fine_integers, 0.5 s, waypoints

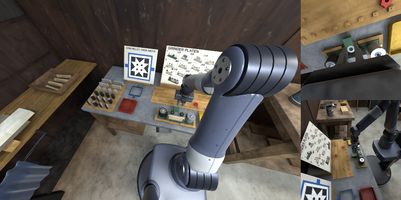R 447 50 105, 1 0 -100, -1 -100 0, 23. Base. Camera 12 170 703, 57 13 -81, 22 -97 0
44661,4986,10493,-31413,132,-85,2269,0,0,0

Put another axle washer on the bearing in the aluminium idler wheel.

38770,-2948,13653,-31418,168,-5,1340,4,4,0
